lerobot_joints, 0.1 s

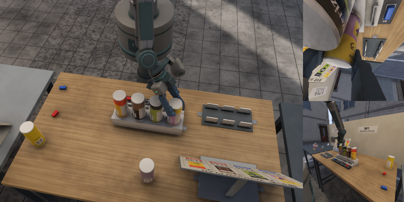R joints -12 40 109 80 34 -128, 594 255 171, 22 60 -77, -93 36 1, 61. Torso joints 313. Base. Camera 1201 236 1017, -57 -10 -81, -16 99 -1
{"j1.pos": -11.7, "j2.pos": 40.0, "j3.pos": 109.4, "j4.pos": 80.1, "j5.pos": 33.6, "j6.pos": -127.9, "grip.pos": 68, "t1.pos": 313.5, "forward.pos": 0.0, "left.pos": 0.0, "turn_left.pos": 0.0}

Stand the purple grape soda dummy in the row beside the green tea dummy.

{"j1.pos": -11.7, "j2.pos": 40.1, "j3.pos": 109.3, "j4.pos": 79.9, "j5.pos": 33.6, "j6.pos": -127.6, "grip.pos": 79, "t1.pos": 313.4, "forward.pos": 0.1, "left.pos": 0.1, "turn_left.pos": 0.0}
